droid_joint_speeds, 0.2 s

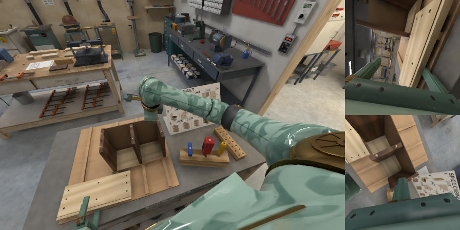R joints 50 30 -52 107 84 -125 33, 488 -159 1198, 36 -1 -93, 84 -43 33, 0. L joints 17 36 -90 72 -68 -70 73, 372 200 936, 95 -26 -17, -17 4 -98, 110. Torso joints 587. Base. Head -30 45. Camera 85 -41 1628, 61 -35 -71, -50 -87 0

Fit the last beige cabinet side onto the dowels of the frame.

[0.00, 0.00, 0.00, 0.00, 0.00, 0.00, 0.00, 1.00, 0.06, -0.03, 0.00, 0.00, 0.07, 0.13, -0.13, 0.28, 0.000, 0.000, 0.000, 0.00, 0.00, 0.00]
